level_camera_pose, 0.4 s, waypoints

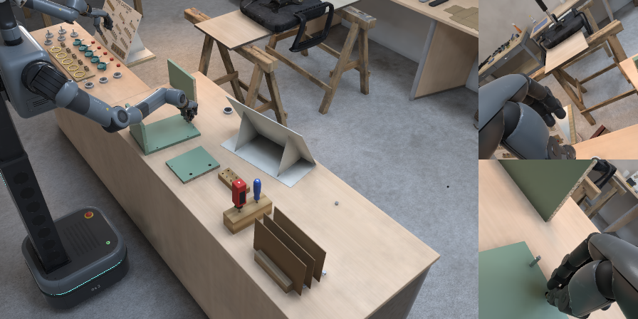R -243 1419 1863, -1 100 0, 48 1 88, 0, tips 17 41 123, 24 54 125, 6 53 124, -14 43 56. L -669 1127 2209, 7 99 9, -60 11 -79, 36, tips 17 -21 124, 26 -73 125, 6 -73 124, -15 -74 121. Base. Camera 1466, 0 67 74, 100 -1 0
R439855716499600500548501588000t500500500i500500500m500500500r500500500 L333782802507599509440511421036t500500500i500500500m500500500r500500500 B500500500

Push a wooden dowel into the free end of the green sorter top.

R439854716500600500548500588000t501505498i500496499m500498499
